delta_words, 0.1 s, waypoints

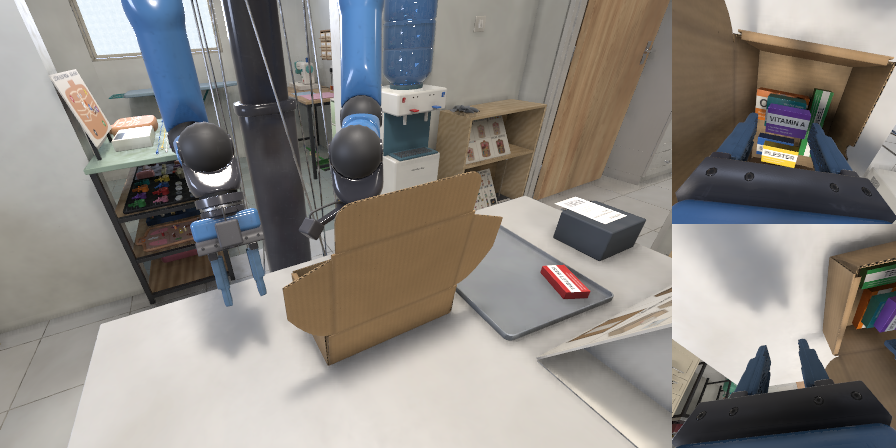R -161 334 376, 17 91 -39, 92 0 40, 40. L 28 366 427, 3 100 -8, -40 8 91, 70. Base. Camera 1234, -3 51 86, 100 5 0

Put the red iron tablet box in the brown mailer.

R right 1 away 1 tipaway 0 L right 28 up 24 away 18 tipnear 3 cw 8 tipright 2 open 3 B500499500
